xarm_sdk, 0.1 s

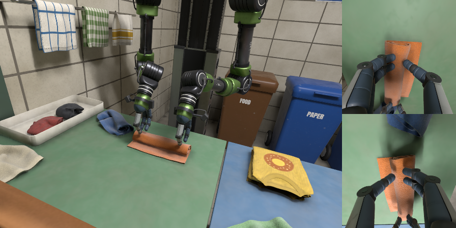R 389 -72 865, 2 0 -100, -100 0 -2, 16, tips 0 -17 145, 12 16 147, -12 16 147. L 387 102 863, 3 0 -100, 100 0 3, 16, tips 0 17 145, 12 -16 146, -12 -16 146. Base. Camera 1011 264 1273, -86 -29 -43, -36 93 8
right.set_servo_cartesian([388.6, -71.7, 865.5, -178.8, 0.0, -90.2])
right.set_gripper_position(106)
right.move_thumb(0.0, -16.8, 145.4)
right.move_index(11.5, 15.9, 146.8)
right.move_middle(-11.5, 16.2, 146.6)
left.set_servo_cartesian([387.1, 102.5, 863.5, 178.4, 0.0, 89.8])
left.set_gripper_position(106)
left.move_thumb(0.0, 17.2, 145.3)
left.move_index(11.5, -15.7, 146.2)
left.move_middle(-11.5, -15.6, 146.3)
base.move(0.0, 0.0, 0.0)

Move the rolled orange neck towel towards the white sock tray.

right.set_servo_cartesian([382.7, -71.5, 865.5, -177.6, -0.1, -90.2])
right.set_gripper_position(214)
right.move_thumb(0.0, -26.3, 145.4)
right.move_index(11.5, 24.9, 146.8)
right.move_middle(-11.5, 25.2, 146.6)
left.set_servo_cartesian([382.5, 102.1, 863.5, 177.7, 0.1, 89.8])
left.set_gripper_position(219)
left.move_thumb(0.0, 26.7, 145.3)
left.move_index(11.5, -25.2, 146.2)
left.move_middle(-11.5, -25.1, 146.3)
base.move(0.2, 0.0, 0.0)
